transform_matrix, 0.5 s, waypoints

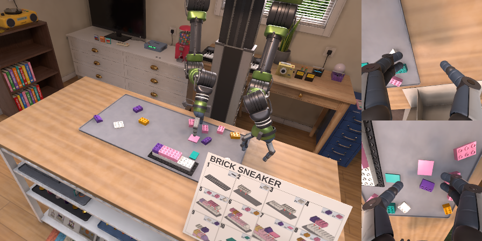R 541 32 959, -2 -1 -100, -98 -19 2, 77, tips 0 -48 145, 12 46 146, -12 46 146. L 590 317 977, -1 -2 -100, 26 97 -2, 77, tips 0 48 145, 12 -46 147, -12 -46 147. Base. Camera 1372 286 1662, -73 -30 -61, -43 90 8
right matrix: 0.191 -0.982 -0.017 0.541 -0.982 -0.191 -0.006 0.032 0.003 0.017 -1.000 0.959; gripper: 0.077; thumb: 0.000 -0.048 0.145; index: 0.012 0.046 0.146; middle: -0.012 0.046 0.146
left matrix: -0.967 0.255 -0.011 0.590 0.255 0.967 -0.018 0.317 0.006 -0.020 -1.000 0.977; gripper: 0.077; thumb: 0.000 0.048 0.145; index: 0.012 -0.046 0.147; middle: -0.012 -0.046 0.147
base: 0.000 0.000 0.000

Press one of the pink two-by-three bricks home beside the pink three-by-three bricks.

right matrix: 0.360 -0.933 -0.019 0.437 -0.933 -0.360 -0.013 0.047 0.005 0.023 -1.000 0.936; middle: -0.012 0.047 0.146
left matrix: -0.967 0.255 -0.010 0.590 0.255 0.967 -0.017 0.317 0.006 -0.019 -1.000 0.977; index: 0.012 -0.047 0.147; middle: -0.012 -0.047 0.147
